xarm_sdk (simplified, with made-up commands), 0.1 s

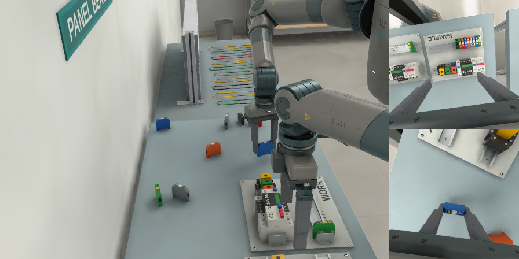R 342 -330 45, 0 0 -100, 99 10 0, 55. L 483 274 247, 0 0 -100, 17 98 0, 128. Base. Camera 766 928 834, -13 -87 -47, -98 18 -6
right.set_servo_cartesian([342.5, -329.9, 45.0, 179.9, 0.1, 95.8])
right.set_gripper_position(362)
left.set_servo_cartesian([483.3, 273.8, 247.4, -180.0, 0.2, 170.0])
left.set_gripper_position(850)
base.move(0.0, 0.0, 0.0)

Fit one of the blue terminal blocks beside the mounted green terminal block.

right.set_servo_cartesian([359.7, -279.7, 85.9, 179.9, 0.1, 93.8])
right.set_gripper_position(297)
left.set_servo_cartesian([483.2, 273.8, 247.3, -179.9, 0.3, 169.9])
base.move(0.0, -0.1, 0.0)
